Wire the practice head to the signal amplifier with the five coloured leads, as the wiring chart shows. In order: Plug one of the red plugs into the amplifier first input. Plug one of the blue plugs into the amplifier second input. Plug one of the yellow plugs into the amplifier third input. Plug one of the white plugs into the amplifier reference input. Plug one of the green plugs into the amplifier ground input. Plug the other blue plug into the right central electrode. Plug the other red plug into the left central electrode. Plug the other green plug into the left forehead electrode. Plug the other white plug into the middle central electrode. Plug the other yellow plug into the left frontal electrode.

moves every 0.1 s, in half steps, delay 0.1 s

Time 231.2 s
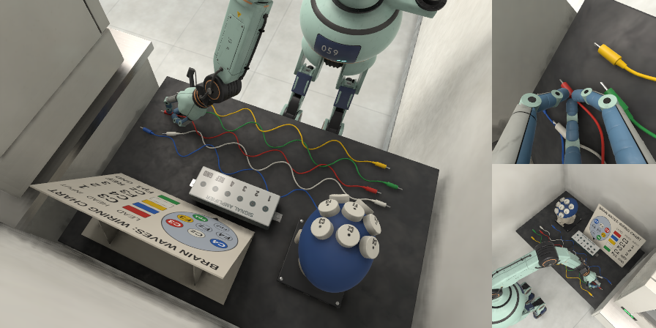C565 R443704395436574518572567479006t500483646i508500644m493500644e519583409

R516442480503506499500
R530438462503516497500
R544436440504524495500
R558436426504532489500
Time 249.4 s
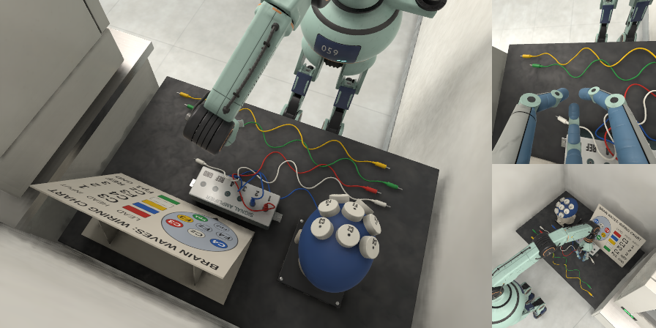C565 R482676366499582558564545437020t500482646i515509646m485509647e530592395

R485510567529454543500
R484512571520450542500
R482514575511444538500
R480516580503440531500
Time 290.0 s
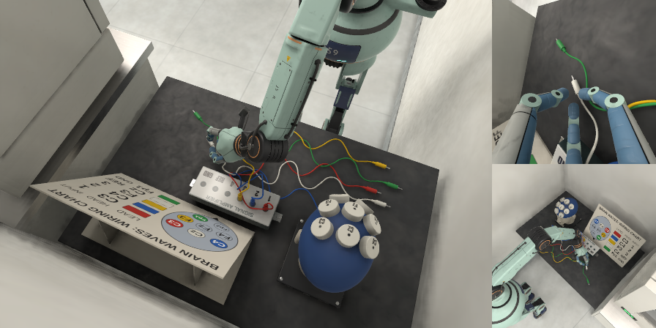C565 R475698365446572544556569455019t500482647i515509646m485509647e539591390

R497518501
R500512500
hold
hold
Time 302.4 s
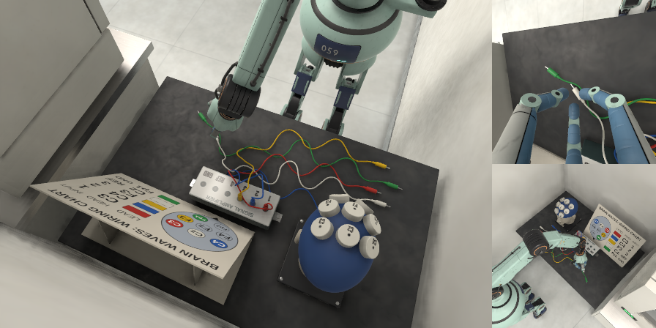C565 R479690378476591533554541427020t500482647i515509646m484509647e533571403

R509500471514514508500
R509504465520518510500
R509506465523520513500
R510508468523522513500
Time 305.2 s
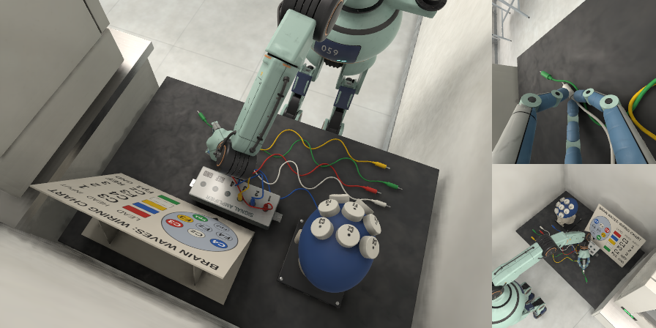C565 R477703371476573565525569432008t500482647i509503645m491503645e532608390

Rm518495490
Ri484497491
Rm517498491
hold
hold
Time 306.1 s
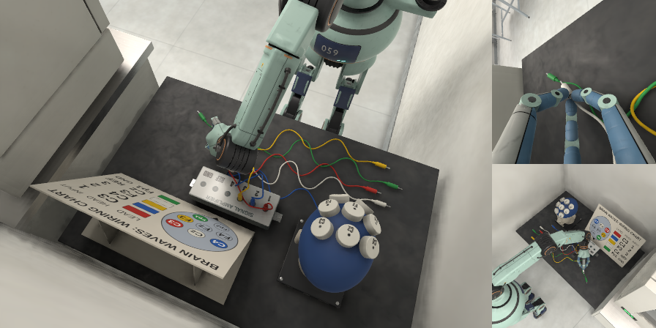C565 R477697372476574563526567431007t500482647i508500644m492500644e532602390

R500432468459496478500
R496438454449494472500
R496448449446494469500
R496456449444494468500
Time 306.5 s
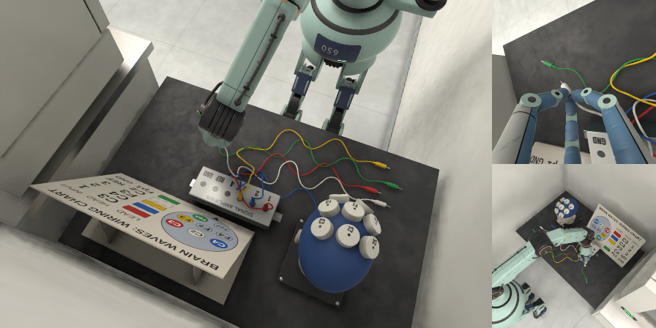C565 R477684364488593536538537415007t500482647i508500644m492500644e531583398

R495464447439494468500
R493470446439494468500
R492474443439492468500
R493478440439492468500
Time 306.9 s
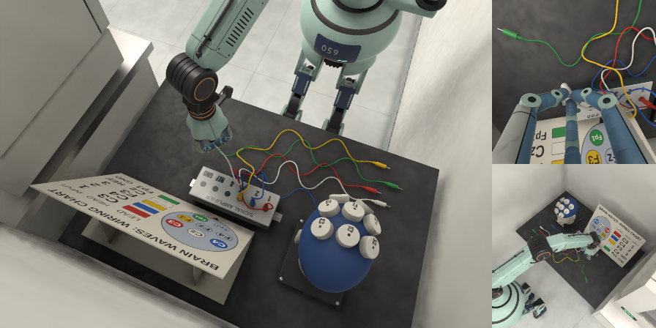C565 R477677353507600499545496411007t500482647i508500644m492500644e527574407

R495484436443494470500
R493492433446494473500
R495510436454494476500
R496524443463496479500
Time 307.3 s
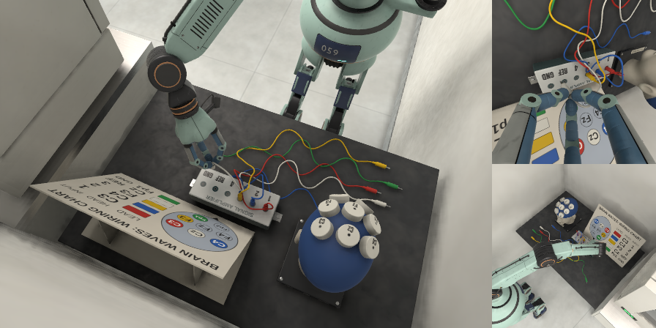C565 R477673338528587460544452424007t500482647i508500644m492500644e519579411

R498534465477498487500
R501538487
R501528496496500499500
hold
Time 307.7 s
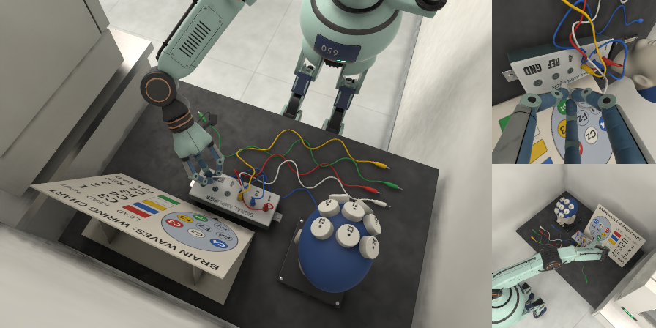C565 R476679330537576447540435435007t500482647i508500644m492500644e514591410

R500502500498500499500
hold
hold
R503504499507500505500
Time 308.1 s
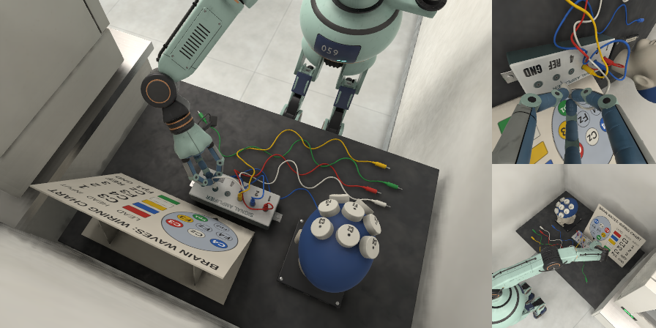C565 R476680329537575446539434436007t500482647i508500644m492500644e514592410

R503508497512500509500
R503510497510500506500
R500510500
R500510500
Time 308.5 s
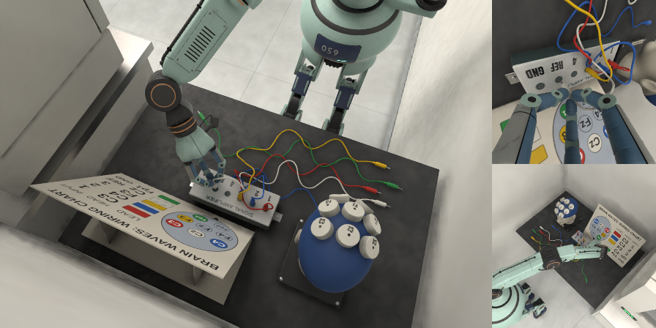C565 R477682329534580451542440432007t500482647i508500644m492500644e515591408

R500508500
R500508500
R500508500
R499510502
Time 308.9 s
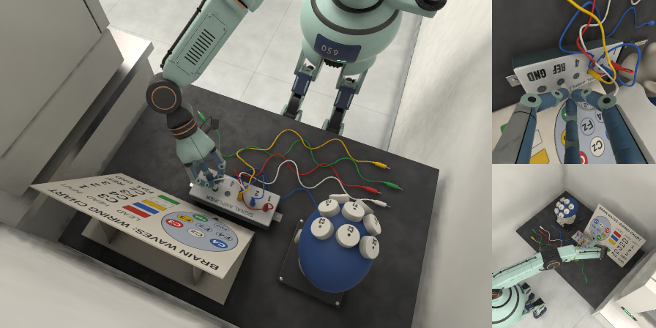C565 R476684329534580451542440432007t500482647i508500644m492500644e515593408

R499510502
hold
R500508500
hold
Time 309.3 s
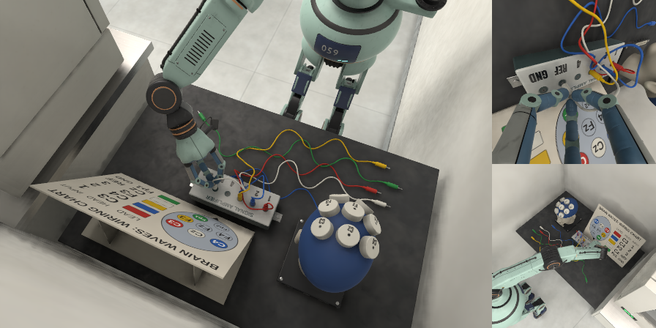C565 R476684330534580451542440432007t500482647i508500644m492500644e514593408

hold
hold
R499510502
R499516504
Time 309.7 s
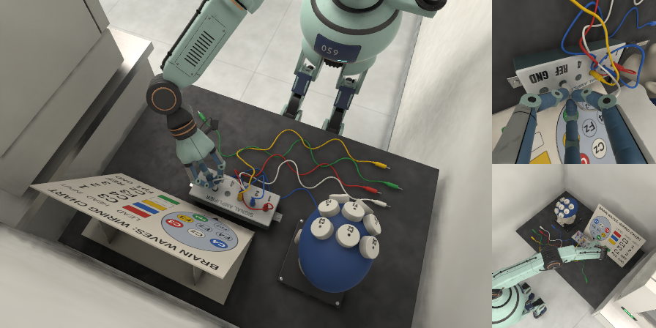C565 R476685330534580451542440432007t500482647i508500644m492500644e514594408

R499522504
R499528502
R501530503
R502528501
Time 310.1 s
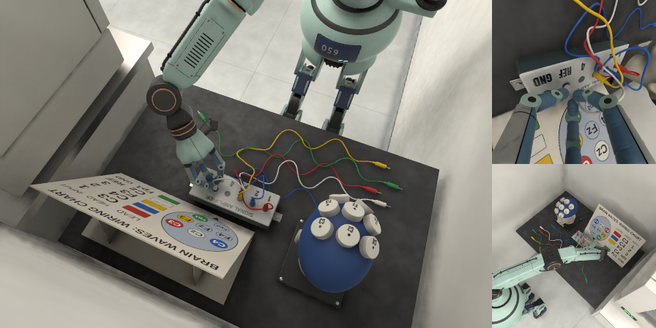C565 R476687330534580451542440432008t500482647i509502644m492502644e514595408

hold
R502520501
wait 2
R501510498i508506503m491506503
R500500500i509507503m489506503
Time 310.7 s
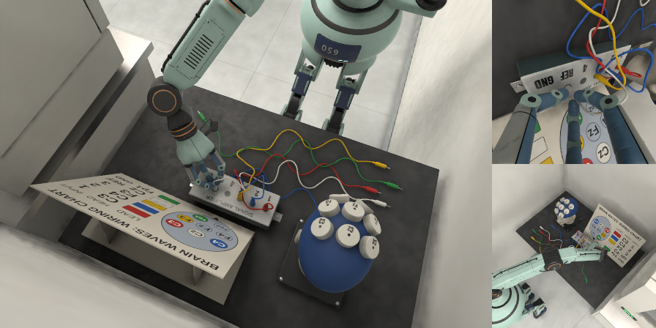C565 R475688330534580450542440432008t500482647i509504645m492504644e513596408

R495482507i510508503m488507503
R489460517502500501500i506505501m493504501
R488450536512500509500i501500500m500500499
R491452550525500518500i498498499m503498499
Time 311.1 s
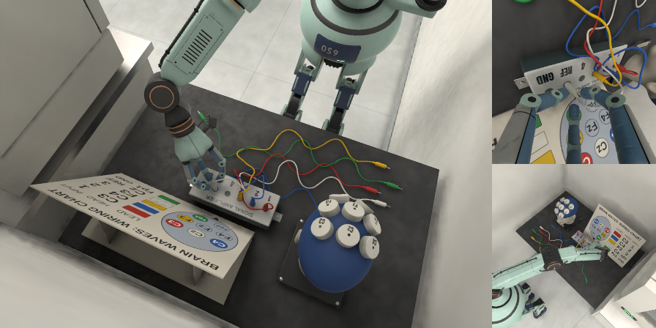C565 R474684332534580451542441431024t500482647i518511647m481511647e514592409

R501466560541500526500
R507484565552498533500
R509496566557498537500
R511502562559498537500
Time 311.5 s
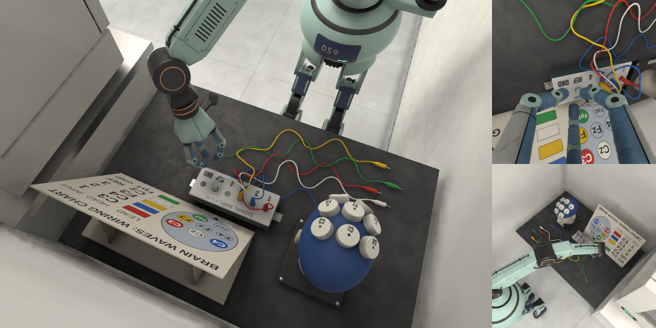C565 R474677345519595474550468419021t500482647i516509647m484509646e521577410

R512510558558500539500i499500500
R511514556560500540500
R511520556560498540500
R509526555560498540500
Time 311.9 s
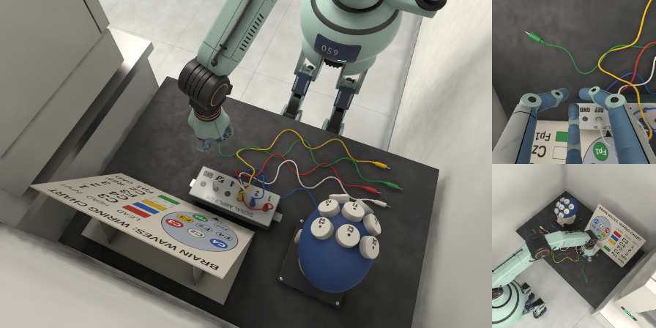C565 R475679360492598516553518417020t500482647i515509646m484509646e530573405

R509530555556500539500
R508536557553500535500
R503544553546498530500
R500550545538498525500
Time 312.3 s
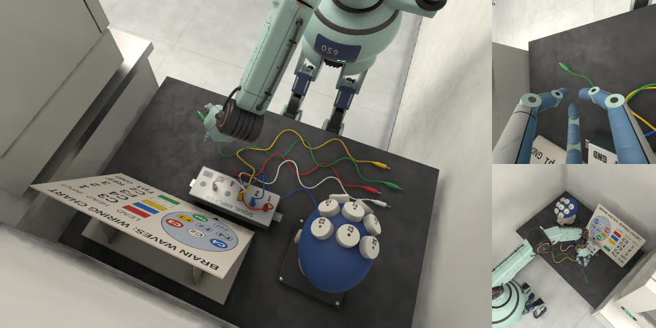C565 R477685373468579552543561434020t500482647i515509646m484509646e535581396

R498548533522500515500
R494540521508500507500
R496524511
hold
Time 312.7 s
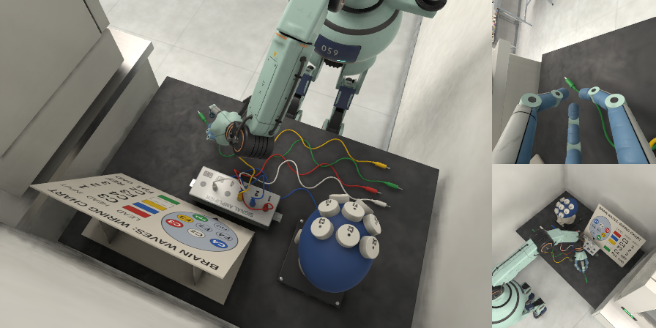C565 R475694381459564565535577446020t500482647i515509646m484509646e535592391

hold
hold
R486506508
R473512520
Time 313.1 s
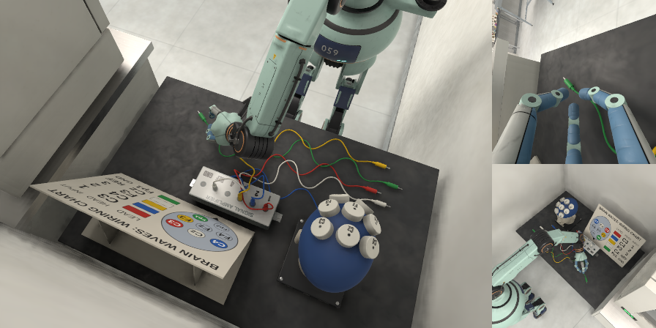C565 R475695381458564565534577446020t500482647i515509646m484509646e535593391

R467518526
R468522526
R477526521
R488528515
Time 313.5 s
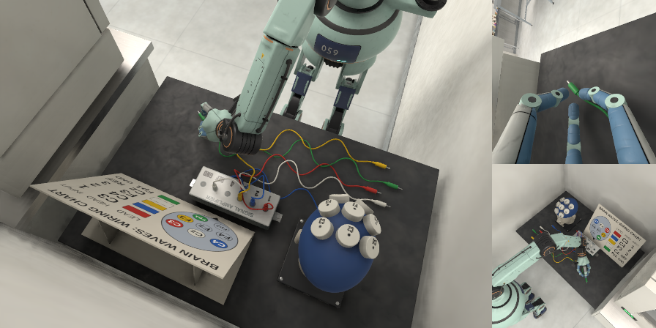C565 R468699387458564565534577446020t500482647i515509646m484509646e531595393

R495524507
R497520503
R499512502501500498500
Rm500502501
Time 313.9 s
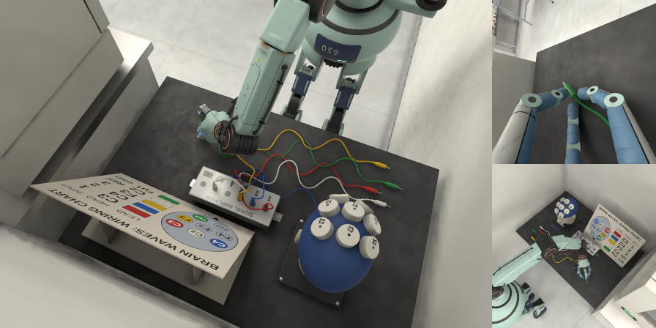C565 R467703388458564565534577446017t500482647i515506645m485506645e529599393

hold
Ri501505502m500505502
Ri489497499m511497499
Ri484495494m516495494
Ri486496494m514496494
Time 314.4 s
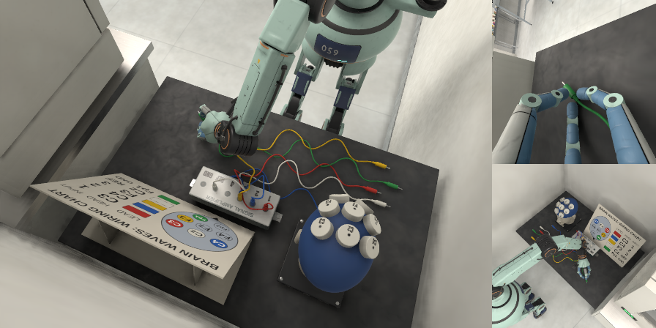C565 R467703388459564565535577446015t500482647i513505646m486505646e529599393

Ri492500497m508500497
Ri493501498
Ri493502498m507502498
Ri494501498m507501498
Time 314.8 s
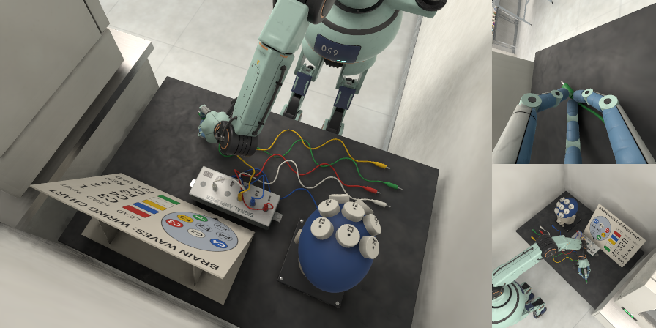C565 R467704388459564565535577446008t500482647i508503645m491503645e529600393

hold
hold
hold
Ri486495491m514495491
Ri485494490m515495490
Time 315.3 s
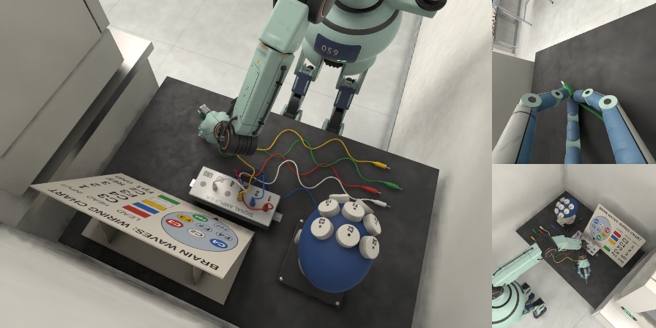C565 R467704388459564565535577446008t500482647i508503645m491503645e529599393

Rm514495491
Ri487497492m513498492
Ri487499493m513499493
Ri488499494
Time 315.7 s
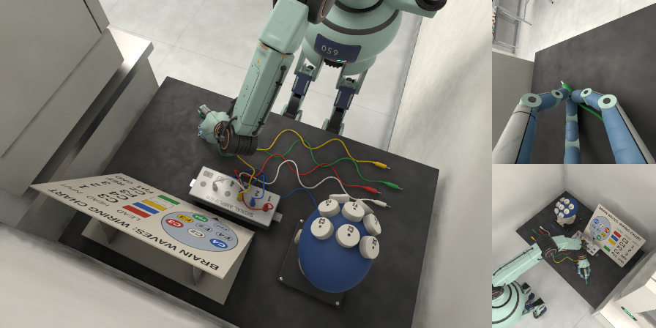C565 R467704388459564565535577446006t500482647i507500643m492500644e529600393

hold
hold
hold
R501480498
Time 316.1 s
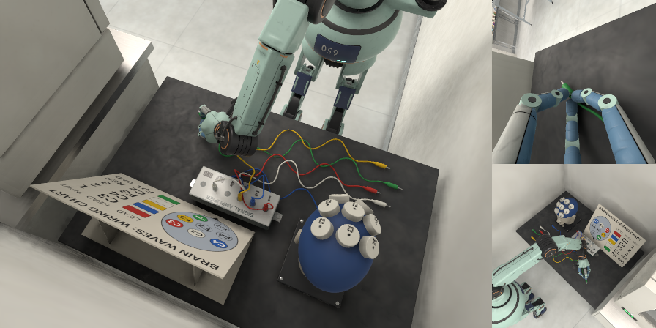C565 R467704388459564565535577446006t500482647i507500644m492500644e529600393

R500458494496500499500
R498440482485502494500
R499434470474506490500
R498434454461510485500
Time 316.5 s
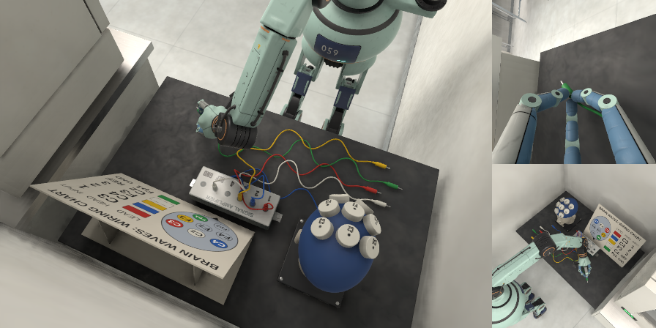C565 R467695385461570560536572441006t500482647i507500644m492500644e530592395

R497440445450512481500
R498448444443512476500
R497456445441512475500
R497460445438514476500
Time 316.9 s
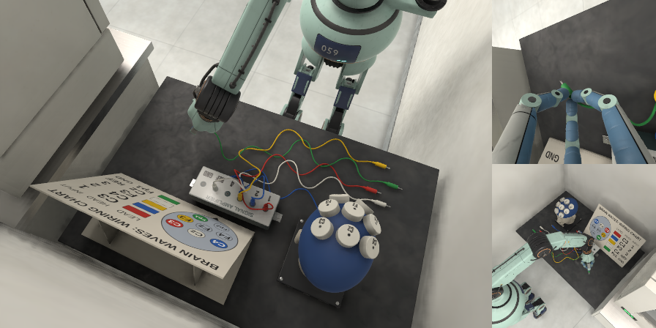C565 R468683373477592533538539416006t500482647i507500644m492500644e530576403

R498464444438514476500
R498470444439514475500
R496476443441512475500
R496480438438512476500
